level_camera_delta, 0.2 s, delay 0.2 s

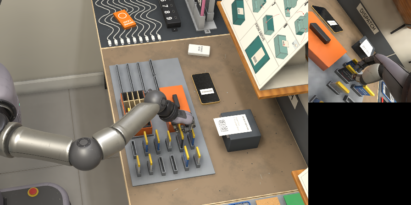R 130 1340 1041, 0 100 0, 98 0 19, 12, tips 13 27 105, 20 52 105, 5 51 105, -8 34 55. Base. Camera 1433, 2 76 65, 100 -3 0

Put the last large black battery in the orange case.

R500503500500500500495t500505500i500497501m500497501r500500500 B500500500
